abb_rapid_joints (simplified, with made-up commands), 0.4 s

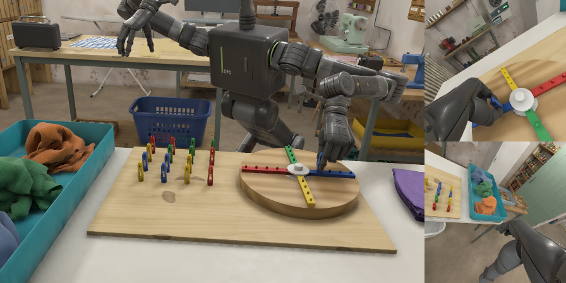R joints 135 53 -89 121 -90 90 -112, 435 -186 273, 0 0 -100, 100 0 0, 96, tips 15 -12 123, 21 106 124, 4 106 125, -13 107 122, -28 104 102. L joints 134 104 -119 121 53 -69 63, 418 510 76, 16 -6 -99, -78 -62 -8, 0, tips 17 -35 124, 18 -54 126, 6 -45 63, -10 -43 56, -22 -42 51. Torso joints 189. Base. Camera 1253 773 510, -72 -55 -42, -62 78 4
T_ROB_R: MoveAbsJ [135.0,53.1,-89.3,120.7,-90.5,90.3,-112.4], v10, fine, tool0;
T_ROB_R: g_MoveTo 96.0;
T_ROB_R: Set_thumb [15.0,-12.0,123.1];
T_ROB_R: Set_index [21.1,105.6,124.2];
T_ROB_R: Set_middle [3.9,106.3,125.3];
T_ROB_R: Set_ring [-12.5,106.7,121.6];
T_ROB_R: Set_little [-28.2,104.4,102.2];
T_ROB_L: MoveAbsJ [133.6,104.2,-119.5,120.8,53.4,-69.2,63.1], v10, fine, tool0;
T_ROB_L: g_MoveTo 0.3;
T_ROB_L: Set_thumb [17.4,-34.6,124.0];
T_ROB_L: Set_index [17.9,-54.4,126.5];
T_ROB_L: Set_middle [6.4,-45.2,62.9];
T_ROB_L: Set_ring [-10.0,-43.1,55.6];
T_ROB_L: Set_little [-21.9,-42.0,51.1];
Set_torso [189.1];
Set_base [0.0,0.0,0.0];

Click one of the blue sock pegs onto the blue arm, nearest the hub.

T_ROB_R: MoveAbsJ [135.1,53.1,-89.2,120.7,-90.4,90.3,-112.4], v10, fine, tool0;
T_ROB_L: MoveAbsJ [133.6,104.0,-118.7,120.8,54.3,-70.3,62.7], v10, fine, tool0;
T_ROB_L: g_MoveTo 0.4;
T_ROB_L: Set_thumb [17.4,-33.6,124.0];
T_ROB_L: Set_index [17.8,-55.8,126.5];
T_ROB_L: Set_middle [6.4,-44.5,62.7];
T_ROB_L: Set_ring [-10.1,-43.4,55.3];
T_ROB_L: Set_little [-21.5,-42.0,51.2];
